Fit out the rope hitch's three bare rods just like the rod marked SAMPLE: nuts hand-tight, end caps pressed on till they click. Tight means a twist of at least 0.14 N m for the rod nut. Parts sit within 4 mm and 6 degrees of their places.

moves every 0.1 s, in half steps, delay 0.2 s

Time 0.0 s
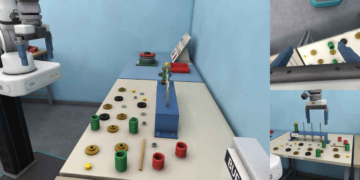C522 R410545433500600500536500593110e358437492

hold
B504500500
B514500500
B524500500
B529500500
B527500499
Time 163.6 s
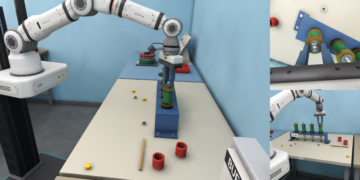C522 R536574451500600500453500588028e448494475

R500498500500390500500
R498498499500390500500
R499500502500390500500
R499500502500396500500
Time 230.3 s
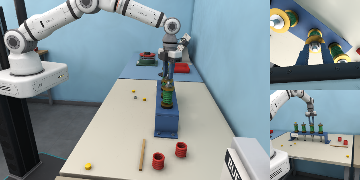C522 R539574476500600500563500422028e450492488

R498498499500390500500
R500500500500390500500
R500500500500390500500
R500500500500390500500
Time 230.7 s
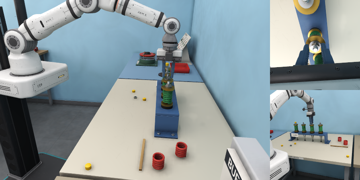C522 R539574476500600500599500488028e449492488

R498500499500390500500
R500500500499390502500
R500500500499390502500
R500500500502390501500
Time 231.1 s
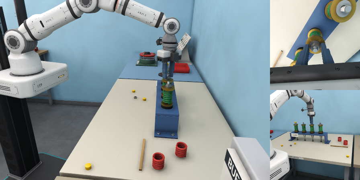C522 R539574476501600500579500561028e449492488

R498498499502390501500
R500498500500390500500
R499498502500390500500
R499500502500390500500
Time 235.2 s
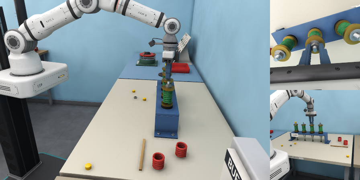C522 R539574476500600500541500591018e450492488

R497500501500610500500
R497500501500610500500
R499502502500610500500
R499502502500610500500
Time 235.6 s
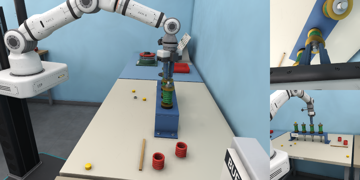C522 R539574476500600500593500537018e450492488

R499502502500610500500
R499502502500610500500
R499502502500610500500
R499500502500610500500
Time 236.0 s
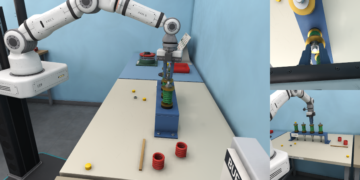C522 R539574476500600500592500461018e450492488

R500500500500604500500
R500500500500594500500
R500500500500568500500
R500500500500534500500
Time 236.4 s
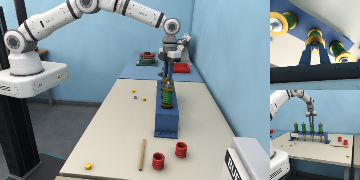C522 R539574476500600500540500408018e450492488

R500500500500510500500
hold
hold
R500500500500500500515
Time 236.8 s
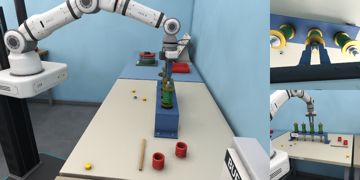C522 R539574476500600500509500400018e450492488

R500500500500500500510
hold
R500500500
R500500500500482500500
R500500500500452500500
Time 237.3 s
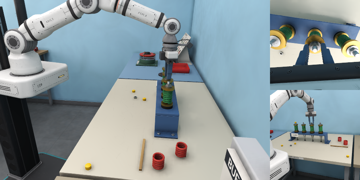C522 R539575476500600500509500400028e450492488

R500500500500422500500
R500498500500402500500
R499498502500394500500
R499498502500390500500
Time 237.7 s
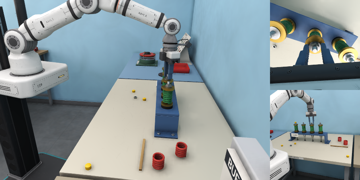C522 R539575476500600500538500408028e450493488

R498500499500390500500
R498500499500390500500
R500500500502390501500
R500500500502390501500
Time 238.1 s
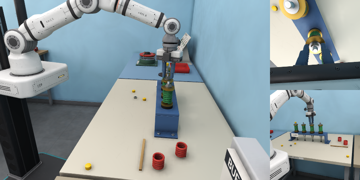C522 R539574476500600500592500460028e450492488

R500500500500390500500
R498498499500390500500
R499498502500390500500
R500500500500390500500
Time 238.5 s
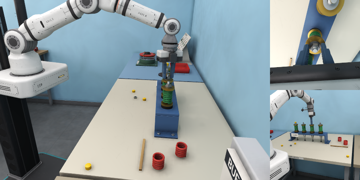C522 R539575476500600500594500535028e450492488

R500500500500390500500
R498500499500392500500
R498500499500392500500
R500500500500390500500
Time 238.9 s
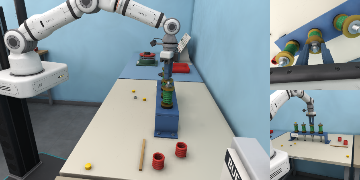C522 R539575476500600500542500591028e450492488

R500498500499390502500
R500500500499390502500
R500500500500390500500
R500500500500390500500
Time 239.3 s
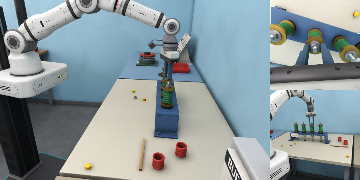C522 R539574476500600500467500594028e450492488

R500498500500390500500
R499498502500390500500
R500498500500390500500
R500498500500390500500
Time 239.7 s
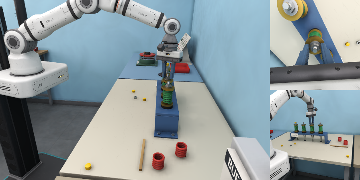C522 R539575476500600500410500544028e450492488

R500500500500396500500
R500500500500406500500
R498500499500432500500
R498500499500466500500
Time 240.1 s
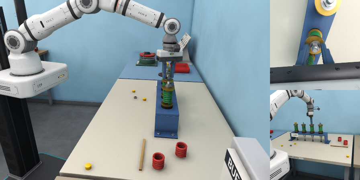C522 R539574476500600500405500470028e450492488

hold
hold
R499498502500500500472
hold
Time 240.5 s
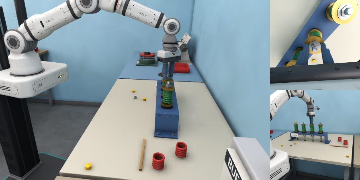C522 R539575476500600500419500442028e450492488

hold
R500500500
hold
hold
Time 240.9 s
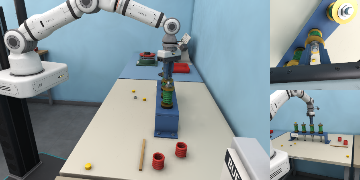C522 R539574476500600500419500442019e450492488

R500500500500518500500
R500500500500550500500
R500500500500580500500
R498500499500598500500
R498500499500608500500
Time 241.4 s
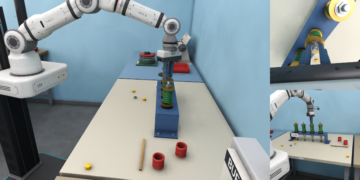C522 R539574476500600500411500455018e450492488

R498500499500612500500
R498500499500612500500
R498500499500610500500
R498500499500610500500
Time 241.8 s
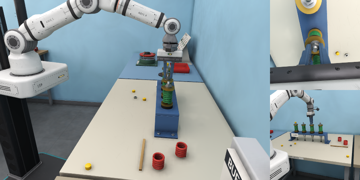C522 R539574476500600500403500526018e450492488

R498500499500612500500
R498500499500612500500
R498500499500612500500
R498500499500612500500
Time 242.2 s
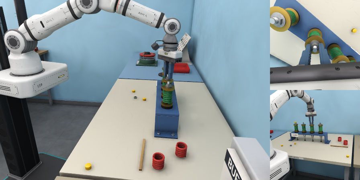C522 R539575476500600500450500586018e450492488

R498500499500612500500
R497500501500610500500
R497500501500610500500
R497500501500612500500
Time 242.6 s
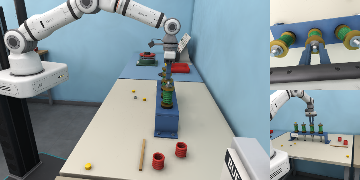C522 R539575476500600500526500597018e450492488

R497500501500612500500
R497500501500612500500
R497500501500610500500
R499500502500610500500
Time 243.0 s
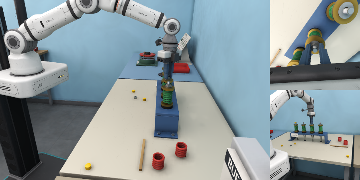C522 R539575476500600500587500550018e450492488

R499500502500612500500
R499500502500612500500
R499500502500612500500
R499500502500598500500
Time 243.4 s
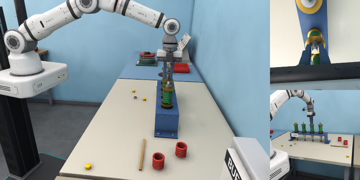C522 R539575476500600500597500474018e450492488

R499500502500578500500
R500500500500562500500
R500500500500556500500
R500500500500544500500
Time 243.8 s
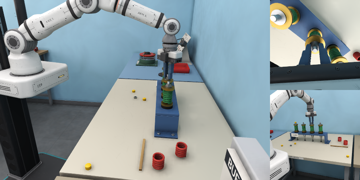C522 R539575476500600500559500419018e450492488

R500500500500524500500
hold
hold
R500500500500502500516
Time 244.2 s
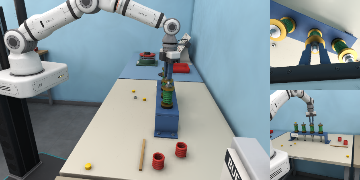C522 R539575476500600500534500406019e450492488

hold
hold
hold
hold
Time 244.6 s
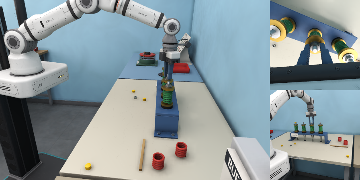C522 R539575476500600500533500406029e450492488

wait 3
R500488500
R498474504500496500506
R493456514500478500500
R486448529499454497500
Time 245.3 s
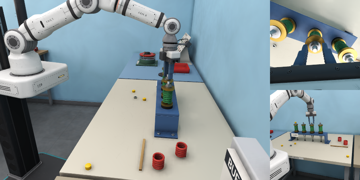C522 R539573476500600500533500405035e450492488

R480456544498426495500
R472472555498406495500
R465484561497398496500
R462486559497396496500
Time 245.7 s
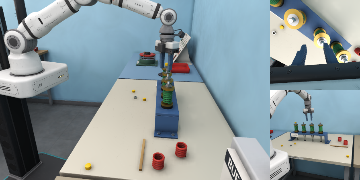C522 R536565483503600500566498425041e446484491

R458492557496396496500
R458500557495396497500
R459514555494396499500
R460524554494396499500
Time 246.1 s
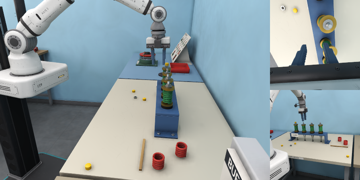C522 R528563495506600500599494488041e438473497

R461538552496396500500
R462548553496396500500
R466562550495398502500
R467570548495398502500
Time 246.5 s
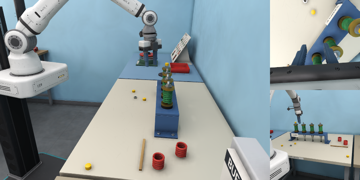C522 R520569506507600500581494558041e434468502

R467582548494396504500
R467590548496396504500
R466596546496396504500
R462598544496398504500
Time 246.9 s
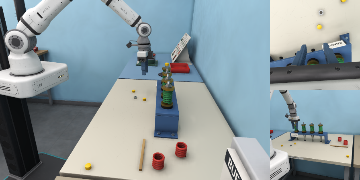C522 R513584516505600500522499598041e435470507

R459598542497400505500
R459598538498406504500
R466592528498426504500
R476582517499452502500
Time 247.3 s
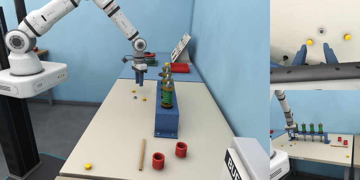C522 R505604525501600500452501588041e441477513

R489562508502476501500
R495540502
R500518500500498500500
hold
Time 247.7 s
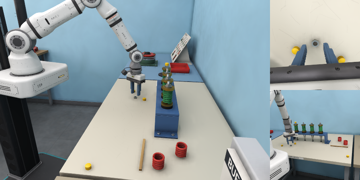C522 R501620528500600500428500569041e446486517

hold
hold
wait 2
R498506499500502500500
R498514499500502500488
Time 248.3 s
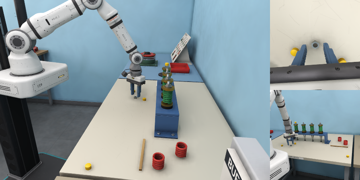C522 R501621528500600500428500569041e447488517

R498520499500502500500
R500518500500502500500
R500512500
hold
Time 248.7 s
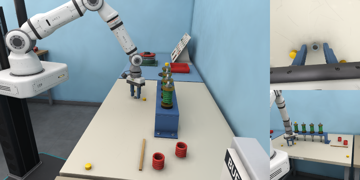C522 R501624528500600500428500570035e448490517

hold
R499498502500500500472
hold
hold
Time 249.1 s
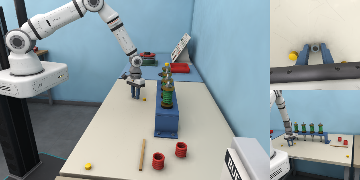C522 R501625528500600500429500570024e448491517

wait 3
R500488500
R503472499500496500500
R512446495500482500500
R525428490500464500500
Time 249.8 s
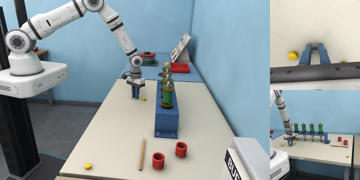C522 R501625528500600500429500570018e448490517

R544418484500436500500
R558420478500412500500
R564418471500398500500
R560418470500396500500
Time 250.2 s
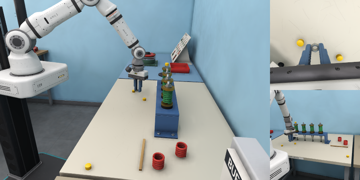C522 R506611526500600500413500550018e445484515

R555414470500396500500
R552410468500396500500
R548408466500396500500
R544406462500396500500
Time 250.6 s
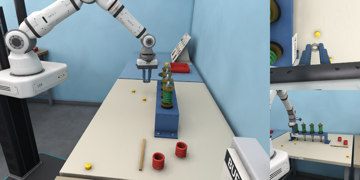C522 R518594520500600500402500480018e444481510

R540404460500398500500
R541406458500402500500
R554426451500424500500
R564452447500450500500
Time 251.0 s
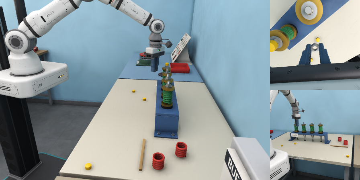C522 R527575513500600500440500420018e443479506

R559492454500476500500
R545520469
R523532485
R509528496
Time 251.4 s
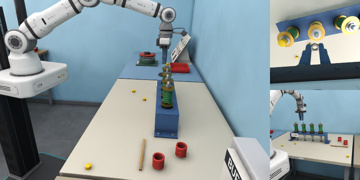C522 R539564503500600500476500403018e448487501

R500520500
R497512501
R499506502
hold
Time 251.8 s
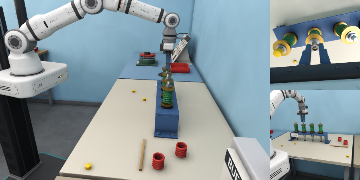C522 R542570501500600500476500403018e451493500

hold
hold
R498504499
R498510499
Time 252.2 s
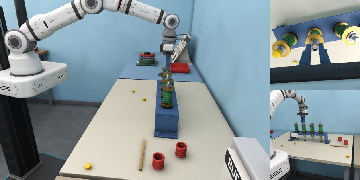C522 R542571501500600500476500403018e451493500

R500512500
R500510500500506500500
R500506500500534500500
R500502500500566500500
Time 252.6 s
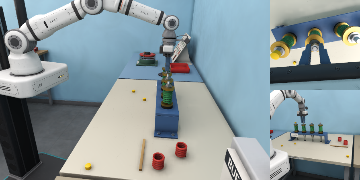C522 R542573501500600500476500403018e451494500

R500500500500592500500
R500500500500604500500
R500500500500612500500
R500500500500614500500
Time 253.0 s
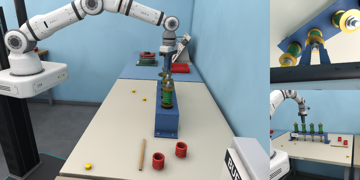C522 R542573501500600500433500426018e451494500

R500500500500614500500
R500500500500612500500
R500500500500612500500
R500500500500614500500
